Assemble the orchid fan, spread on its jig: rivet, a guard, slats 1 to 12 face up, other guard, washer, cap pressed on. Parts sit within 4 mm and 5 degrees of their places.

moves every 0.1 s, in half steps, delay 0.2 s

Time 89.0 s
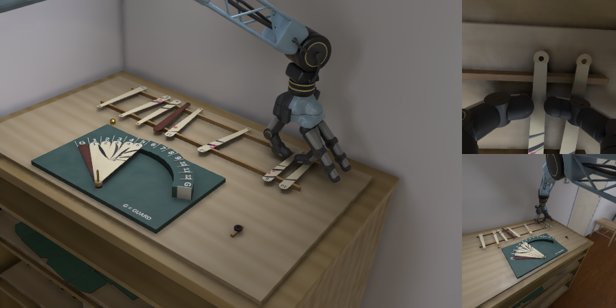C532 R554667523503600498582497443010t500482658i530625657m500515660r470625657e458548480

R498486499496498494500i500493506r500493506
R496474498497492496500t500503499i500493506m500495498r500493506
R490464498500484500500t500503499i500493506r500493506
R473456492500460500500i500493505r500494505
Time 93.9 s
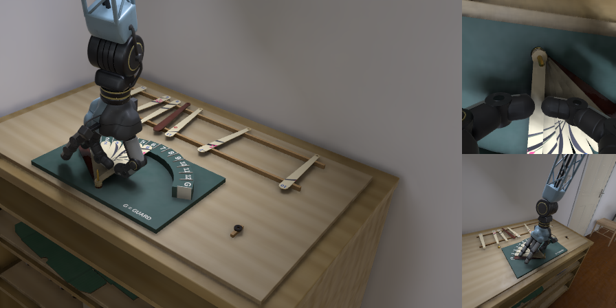C532 R452664493494600504414493551006t500483657i530611668m500513659r470612668e445487450

Rt500499500
Rt500498500m500502500
Rt500498500m500502500
Rt500497500i500504497m500504500r500502499
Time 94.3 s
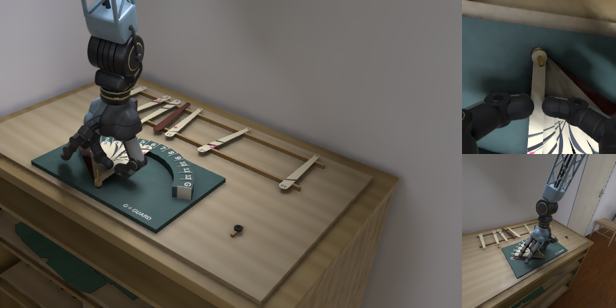C532 R452664493494600504414493551008t500482657i530611668m500513660r470612667e445488450

Ri500509494m500504500r500508494
Ri500511492r500509493
Ri500508493r500508493
R500496500t500500501i500505496r500506495
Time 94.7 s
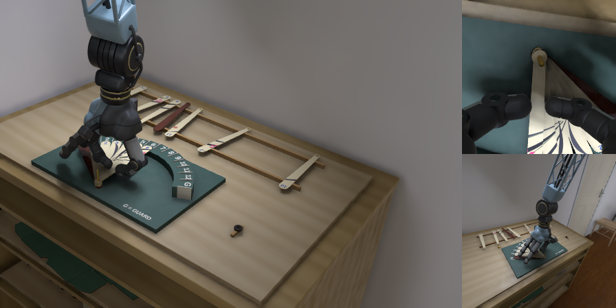C532 R452664493494600504414493551014t500480657i530617663m500517660r470617664e445488450

R500490500i500504496
R502480501500506500500i500503497r500504496
R505470504500516500500i500505496
R516464514500538500500r500503497
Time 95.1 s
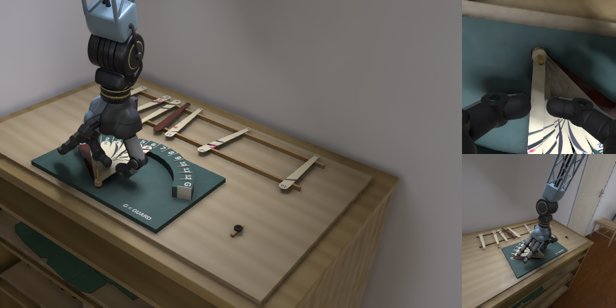C532 R452663493494600504414493551016t500479658i530621661m500518660r470622660e445487450

R530462525498564499500r500503497
R547468537498584499500
R559476548498592499500
R568486552498594499500
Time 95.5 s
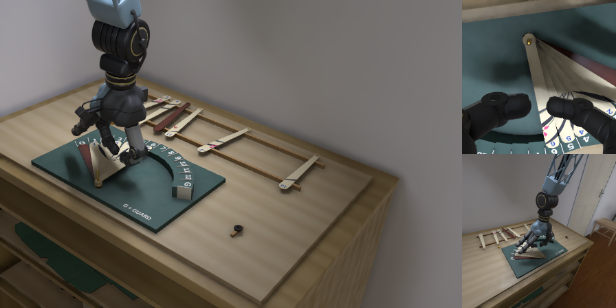C532 R457655497496600505435493576016t500479658i530623659m500518660r470621660e441483448

R571494556498594499500r500503497
R570498557499594497500
R570500557497592496500e469528571
R571502556496592498500r500503497e470534574
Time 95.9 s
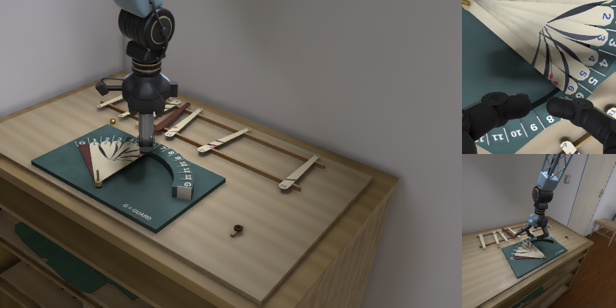C532 R470653507499600506496494600016t500479658i530623658m500518660r470620661e437484456

R570502557499592497500e470540572
R571502556499594497500r500503497
R571500556499594497500r500503497
R572500558499594497500r500506494
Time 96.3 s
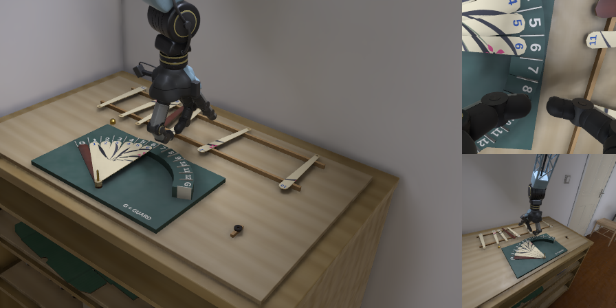C532 R484653519503600504557495582016t500479658i530623658m500518660r470619662e431490470

R571500556499592497500
R571500556501592498500
R571502556501594498500
R571508556501594498500
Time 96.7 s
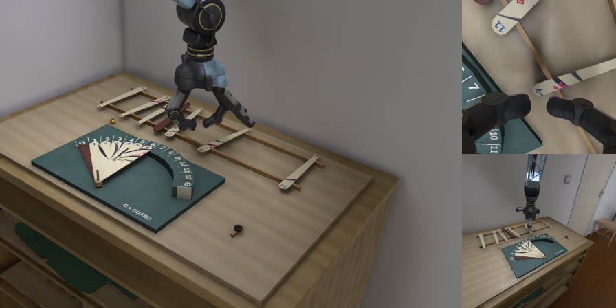C532 R499653530504600501595496530016t500479658i530623658m500518660r470618662e427502483

R569514555501592498500
R562520551501586498500
R555522543501580498500
R540522532501566498500
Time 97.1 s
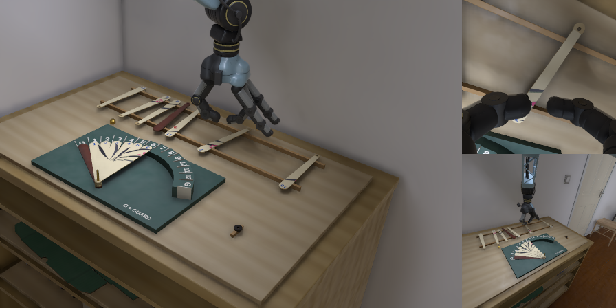C532 R512654541503600498594496466016t500479658i530623658m500518660r470619662e428518494

R525518518501544498500
R512512508503522499500
R505504503503508499500
hold
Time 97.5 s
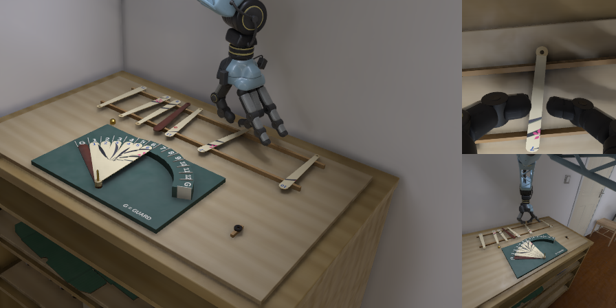C532 R520658547502600497573496431016t500479658i530623658m500518660r470619662e431533498

R500500500
hold
R500500500
R497514496
R496530494
R496538494
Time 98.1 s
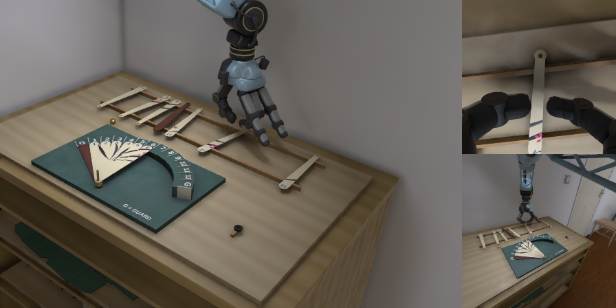C532 R520659547502600498571497430016t500479658i530623658m500518660r470619662e431534498

R499534497
R500522500
R500514500t500502500i500501499m500499501
Rt500505500m500496501
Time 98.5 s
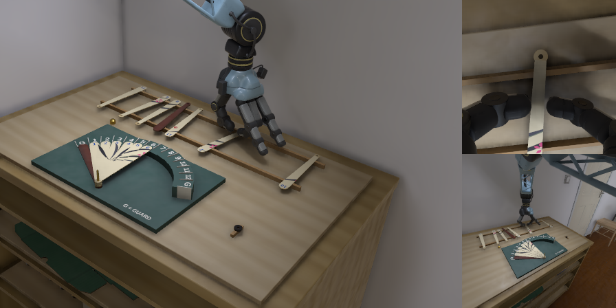C532 R519665547502600498572497430016t500479658i530623658m500518660r470619662e432537499

R498504499m500495500
R498502499496500498500t500505500i500502498m500495500
R498500499494500495500t500500499m500498499
R500496500494500495500t500502498i500501499m500495497r500504496
